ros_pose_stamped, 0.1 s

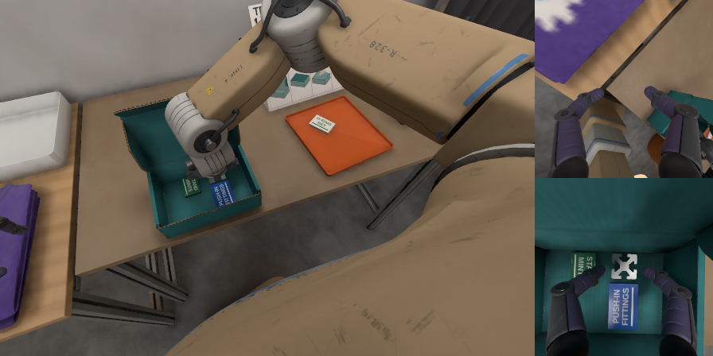R 460 -132 47, 46 -10 -88, -22 -98 0, 54, tips 0 -36 146, 0 35 146. L 441 270 147, 37 -19 -91, 52 -77 38, 60, tips 0 39 146, 0 -38 146. Base. Head -34 57. Camera 78 -38 591, 44 -31 -84, -56 -83 0
right_pose: {position: {x: 0.4600, y: -0.1316, z: 0.0467}, orientation: {x: 0.964, y: -0.107, z: 0.241, w: 0.027}}
right_gripper: {position: 0.0544}
right_thumb: {thumb_x: 0.0000, thumb_y: -0.0357, thumb_z: 0.1456}
right_index: {index_x: 0.0000, index_y: 0.0353, index_z: 0.1462}
left_pose: {position: {x: 0.4413, y: 0.2703, z: 0.1474}, orientation: {x: 0.928, y: 0.305, z: 0.149, w: 0.153}}
left_gripper: {position: 0.0601}
left_thumb: {thumb_x: 0.0000, thumb_y: 0.0386, thumb_z: 0.1458}
left_index: {index_x: 0.0000, index_y: -0.0381, index_z: 0.1463}
base: {forward: 0.0000, left: 0.0000, turn_left: 0.000}
head: {pan: -0.599, tilt: 1.001}

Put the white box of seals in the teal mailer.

right_pose: {position: {x: 0.4357, y: -0.1255, z: 0.0744}, orientation: {x: 0.964, y: -0.108, z: 0.240, w: 0.028}}
right_gripper: {position: 0.0552}
right_thumb: {thumb_x: 0.0000, thumb_y: -0.0359, thumb_z: 0.1456}
right_index: {index_x: 0.0000, index_y: 0.0356, index_z: 0.1462}
left_pose: {position: {x: 0.4411, y: 0.2704, z: 0.1474}, orientation: {x: 0.928, y: 0.305, z: 0.149, w: 0.153}}
left_gripper: {position: 0.0600}
left_thumb: {thumb_x: 0.0000, thumb_y: 0.0385, thumb_z: 0.1455}
left_index: {index_x: 0.0000, index_y: -0.0384, index_z: 0.1463}
